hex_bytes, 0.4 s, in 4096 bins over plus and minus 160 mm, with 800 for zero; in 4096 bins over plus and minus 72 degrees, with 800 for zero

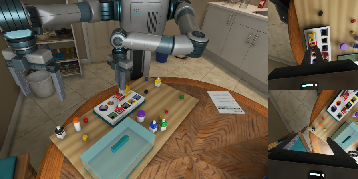R -307 369 436, 0 100 0, 98 0 -19, 128. L -56 508 678, 1 100 0, 77 0 -64, 16. Camera 1382, 2 61 79, 100 -3 0

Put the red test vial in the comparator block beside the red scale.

7FE8058008008008000007FF80280D800800800F0A
